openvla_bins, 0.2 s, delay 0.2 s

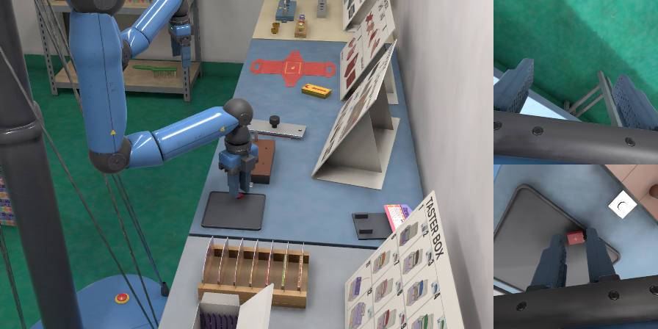R -19 64 1640, 1 84 54, 74 -37 57, 27. L -219 -358 2111, 1 84 54, -40 -49 78, 94. Base. Camera 965, -1 -84 -54

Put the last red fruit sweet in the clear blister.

128 129 129 128 128 128 72 128 128 128 128 128 128 255 128 128 128
